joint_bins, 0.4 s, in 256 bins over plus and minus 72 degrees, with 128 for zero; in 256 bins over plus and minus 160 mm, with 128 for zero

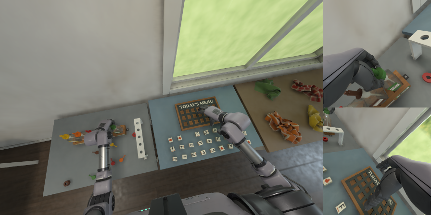R joints -27 42 131 36 -58 1, 350 -330 1091, 0 0 -100, 91 42 0, 96, tips 15 -12 123, 26 105 124, 5 106 125, -16 106 122, -40 102 103. L joints -5 11 95 18 -54 -12, 451 323 952, 0 1 -100, -98 18 1, 30, tips 15 -24 124, 22 -69 125, 5 -68 125, -12 -42 56, -27 -39 52. Torso joints 702. Base. Camera 215 -11 1789, 35 -7 -93, -20 -98 0

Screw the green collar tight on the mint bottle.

128 128 128 128 128 128 255 128 128 128 128 128 128 128 128 128 128 128 128 128 128 128 151 141 103 183 87 30 40 128 128 128 128 128 128 128 128 128 128 128 128 128 128 128 128 128 128 128
